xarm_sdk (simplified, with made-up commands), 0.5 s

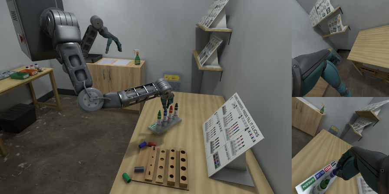R 492 -439 161, 11 5 -99, 90 41 11, 8, tips 15 36 124, 24 60 125, 6 57 125, -10 40 64. L 454 70 421, 0 0 -100, -100 0 0, 96, tips 15 12 123, 21 -106 124, 4 -106 125, -13 -107 122. Camera -189 -1026 669, 59 67 -44, 76 -65 2
right.set_servo_cartesian([491.6, -438.5, 160.7, 173.4, 0.1, 114.5])
right.set_gripper_position(67)
right.move_thumb(15.3, 35.9, 124.1)
right.move_index(24.0, 59.7, 125.4)
right.move_middle(6.2, 57.3, 125.0)
right.move_ring(-10.1, 40.3, 63.9)
left.set_servo_cartesian([454.4, 69.9, 420.5, 180.0, 0.0, -90.0])
left.set_gripper_position(850)
left.move_thumb(15.1, 12.0, 123.1)
left.move_index(21.1, -105.7, 124.2)
left.move_middle(4.0, -106.2, 125.3)
left.move_ring(-12.5, -106.9, 121.5)

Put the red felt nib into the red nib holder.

right.set_gripper_position(244)
right.move_thumb(14.6, 25.7, 123.9)
right.move_index(24.0, 68.3, 125.3)
right.move_middle(6.2, 67.8, 125.0)
right.move_ring(-10.1, 40.2, 65.6)
left.set_servo_cartesian([454.4, 69.8, 420.6, 180.0, 0.0, -89.9])
